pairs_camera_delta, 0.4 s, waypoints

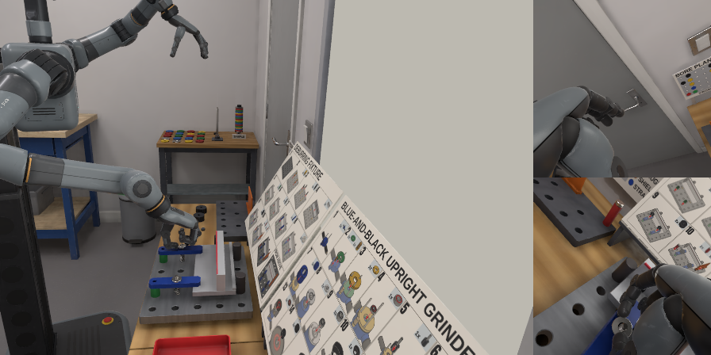R -229 191 1021, -5 95 31, 92 -8 38, 8, tips 18 28 108, 25 61 109, 6 44 66, -13 42 59. L -282 -449 1362, -4 95 32, -91 10 -41, 96, tips 17 13 122, 29 -106 123, 6 -107 125, -18 -107 121. Base. Camera 1412, 4 -95 -32

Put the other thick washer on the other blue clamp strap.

R: position x=+0 y=+2 z=+1 grip=-3 thumb thumb_x=+1 thumb_y=+2 thumb_z=-1 index index_x=+0 index_y=-2 index_z=-1 middle middle_x=+0 middle_y=+0 middle_z=+1 ring ring_x=+0 ring_y=-1 ring_z=+1 | L: position x=+0 y=+0 z=+0 rotation rx=+0.1 ry=+0.0 rz=-0.1 | base forward=+0 left=+0 turn_left=+0.0
